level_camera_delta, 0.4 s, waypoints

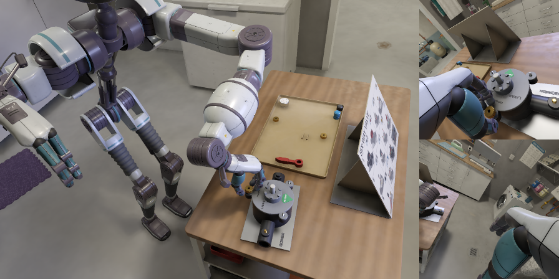R -409 502 489, 0 100 0, 77 0 -64, 119, tips 21 -14 152, 30 130 154, 6 130 155. L 23 873 656, 0 100 -1, -87 -1 -49, 30, tips 21 -32 154, 34 -83 155, 9 -83 155. Base. Camera 1795, -8 69 72, 99 12 0

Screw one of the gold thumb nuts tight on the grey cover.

R501500501 L501500501501497500501t500500499m500500500 B500500500
